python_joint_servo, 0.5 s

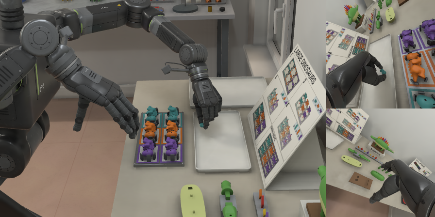R joints 93 89 -47 120 -88 94 -149, 357 -398 333, 0 0 -100, 100 0 0, 96, tips 15 -12 123, 21 106 124, 4 106 125, -13 107 122, -28 104 102. L joints 94 44 -106 91 104 -39 -24, 528 140 50, 0 0 -100, -47 88 0, 8, tips 15 -31 124, 15 -64 125, 7 -44 71, -10 -41 63, -21 -39 57. Torso joints 258. Base. Camera 599 -1266 827, -12 88 -46, 99 12 -4
right.servo_j([1.619, 1.553, -0.823, 2.096, -1.538, 1.646, -2.600])
right.gripper.move(0.096)
right.move_thumb(0.015, -0.012, 0.123)
right.move_index(0.021, 0.106, 0.124)
right.move_middle(0.004, 0.106, 0.125)
right.move_ring(-0.013, 0.107, 0.122)
right.move_little(-0.028, 0.104, 0.102)
left.servo_j([1.639, 0.774, -1.852, 1.589, 1.820, -0.676, -0.419])
left.gripper.move(0.008)
left.move_thumb(0.015, -0.031, 0.124)
left.move_index(0.015, -0.064, 0.125)
left.move_middle(0.007, -0.044, 0.071)
left.move_ring(-0.010, -0.041, 0.063)
left.move_little(-0.021, -0.039, 0.057)
torso.move(0.258)
base.move(0.000, 0.000, 0.000)

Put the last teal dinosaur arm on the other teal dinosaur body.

left.servo_j([1.535, 0.753, -1.607, 1.396, 2.165, -1.323, -1.436])
left.gripper.move(0.000)
left.move_thumb(0.015, -0.034, 0.124)
left.move_index(0.015, -0.060, 0.124)
left.move_middle(0.007, -0.043, 0.071)
